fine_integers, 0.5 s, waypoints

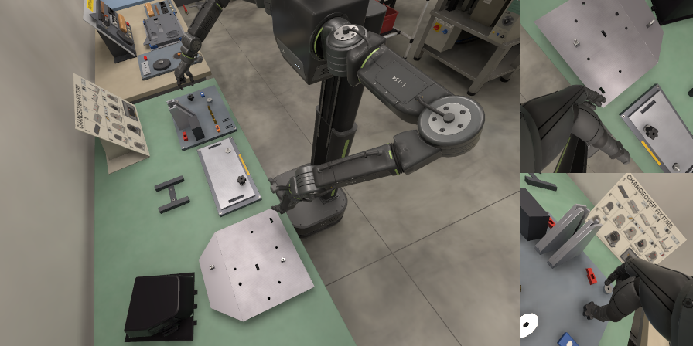R 482 -436 998, 0 1 -100, 98 19 0, 27, tips 13 12 104, 12 67 105, 5 37 62, -9 33 55, -18 33 50. L 351 330 1022, 23 -84 -48, -17 -53 83, 81, tips 13 11 103, 17 -89 104, 3 -90 105, -11 -90 102, -24 -88 86. Base. Camera 469 699 1701, -13 -56 -82, -92 38 -11
48246,-43619,99839,-19975,-24208,-73,2710,1282,1192,10439,1209,6662,10542,527,3662,6226,-875,3342,5533,-1814,3301,4978,35137,33019,102159,20953,-376,3496,8060,1274,1059,10321,1739,-8897,10426,346,-8978,10515,-1057,-8968,10221,-2366,-8788,8574,0,0,0

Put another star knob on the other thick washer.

48645,-46671,95450,-20445,-23886,27,2685,1303,1183,10448,1256,6742,10540,527,3676,6169,-833,3359,5501,-1776,3312,5006,35152,33042,102155,20946,-374,3492,8060,1264,1035,10330,1734,-8908,10449,384,-8923,10492,-1013,-8910,10256,-2366,-8787,8575,3,-3,-3
